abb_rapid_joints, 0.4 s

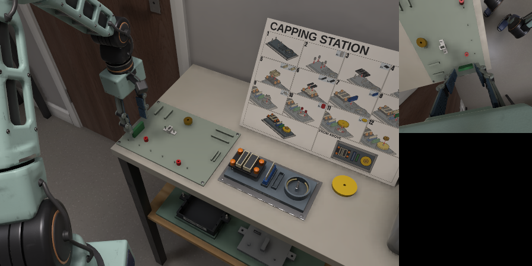R joints -6 39 -18 105 18 39 104, 516 -68 57, 1 0 -100, -81 58 -1, 55. Torso joints 334. Base. Camera -205 -255 775, 67 1 -74, -5 -100 -6
MoveAbsJ [-6.3,38.5,-18.2,104.6,17.9,39.2,103.6], vmax, fine, tool0;
g_MoveTo 54.9;
Set_torso [334.0];
Set_base [0.0,0.0,0.0];

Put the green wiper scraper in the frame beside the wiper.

MoveAbsJ [-5.9,39.8,-17.8,104.7,18.5,37.7,103.1], vmax, fine, tool0;
Set_base [0.1,0.0,0.0];
